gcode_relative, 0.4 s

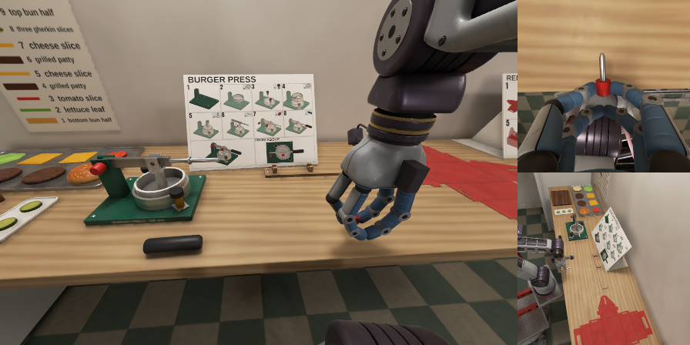R 469 -70 67, 0 0 -100, -29 -96 0, 15, tips 18 -16 146, 18 15 147, -18 6 143, -18 -5 143. Base. Head -21 31. Camera 332 158 291, 80 -31 -51, -36 -93 0

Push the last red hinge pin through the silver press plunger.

G91 G1 X35.3 Y65.9 Z7.9 A-0.3 B-0.4 C0.0 S0.0
M100 (thumb) 0.0 -1.2 0.1
M100 (index) 0.0 0.0 1.0
M100 (middle) 0.0 1.0 1.0
M100 (ring) 0.0 -1.2 0.2
